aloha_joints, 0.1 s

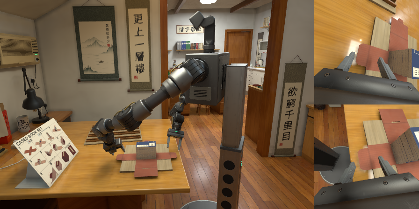R joints 43 23 -101 107 -30 -29 19, 260 26 61, -9 60 -79, 85 46 26, 68. L joints 47 32 -60 51 -61 8 36, 566 242 62, 9 -61 -79, -85 -46 26, 68. Torso joints 858. Base. Camera -242 1252 706, 44 -86 -25, -89 -45 -2
[0.818, 0.551, -1.045, 0.888, -1.063, 0.138, 0.620, 0.62, 0.743, 0.405, -1.767, 1.865, -0.526, -0.506, 0.327, 0.62, 0.858, 0.000, 0.000, 0.000]

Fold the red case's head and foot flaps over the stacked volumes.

[0.813, 0.531, -1.061, 0.840, -1.044, 0.155, 0.592, 0.62, 0.729, 0.396, -1.768, 1.823, -0.508, -0.485, 0.297, 0.62, 0.858, 0.000, 0.000, 0.000]
